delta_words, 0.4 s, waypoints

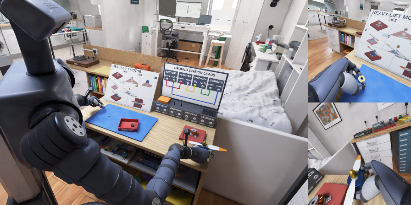R 302 679 671, 38 53 76, 89 0 -45, 50, tips 15 12 124, 23 77 126, 6 78 125, -10 43 56, -22 41 51. L -342 660 1049, 66 71 25, 35 0 -94, 9, tips 15 -29 124, 15 -63 125, 7 -44 70, -10 -40 61, -21 -39 55. Camera 712, 2 51 86, 100 -5 0

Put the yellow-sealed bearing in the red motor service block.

R right 0 close 14t501520497i499490499m500490498r500500500l501500500 L right 67 up 25 near 25 cw 7 close 9t501491498i501507498m500500496r500499496l500500497
